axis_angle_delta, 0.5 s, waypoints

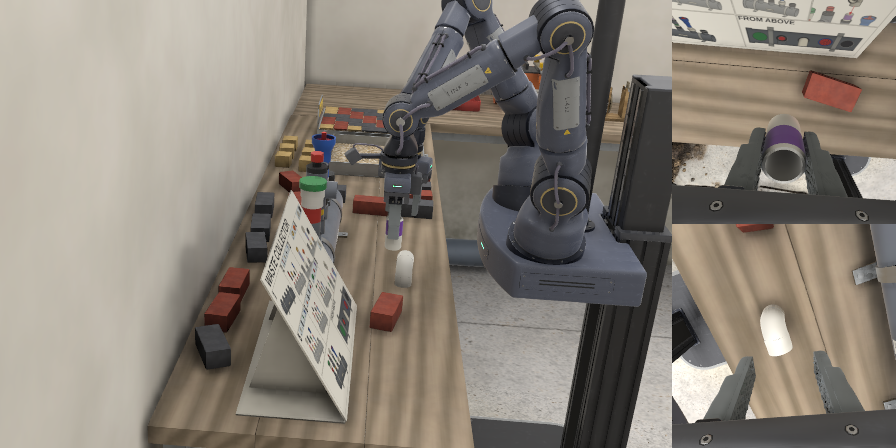R 362 17 188, 0 0 -100, 97 -26 0, 49. L 383 290 249, 0 1 -100, 0 -100 -1, 31. Base. Camera 415 1753 859, 5 -92 -38, -100 -7 5

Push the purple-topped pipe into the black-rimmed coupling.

right position: -1.6 0.6 -8.8; rotation: -0.02 0.02 1.00 11.5; gripper: 5.2
left position: 5.8 -12.6 4.6; rotation: -0.95 -0.31 0.02 0.3; gripper: 0.0
base: 0.0 0.0 0.0
